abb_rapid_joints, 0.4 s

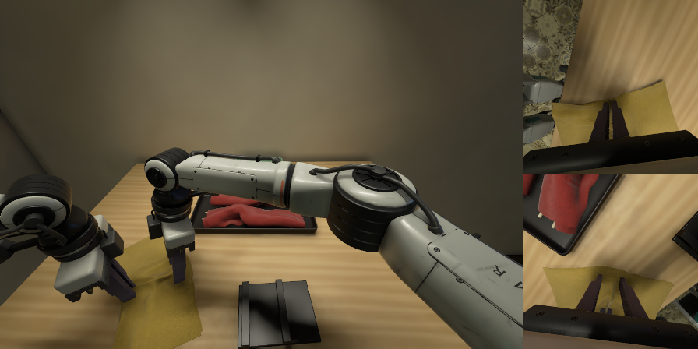R joints 89 -18 -93 56 98 -80 -48, 419 195 16, -9 16 -98, -86 -51 0, 40. L joints 83 71 -86 126 -93 85 173, 367 282 14, 4 -5 -100, 88 47 1, 7. Torso joints 316. Base. Head 0 34. Camera 157 -1 454, 83 0 -56, 0 -100 0
T_ROB_R: MoveAbsJ [88.8,-17.6,-93.0,56.0,98.4,-79.9,-47.9], vmax, fine, tool0;
T_ROB_R: g_MoveTo 40.0;
T_ROB_L: MoveAbsJ [82.9,71.4,-86.1,125.9,-93.4,85.3,172.6], vmax, fine, tool0;
T_ROB_L: g_MoveTo 7.5;
Set_torso [316.4];
Set_base [0.0,0.0,0.0];
Set_head [0.0,34.5];

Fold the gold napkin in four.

T_ROB_R: MoveAbsJ [90.6,-17.9,-91.4,55.6,99.0,-82.3,-47.9], vmax, fine, tool0;
T_ROB_R: g_MoveTo 49.3;
T_ROB_L: MoveAbsJ [82.4,71.4,-86.4,125.7,-93.5,84.8,172.4], vmax, fine, tool0;
T_ROB_L: g_MoveTo 7.8;
Set_head [0.1,34.6];
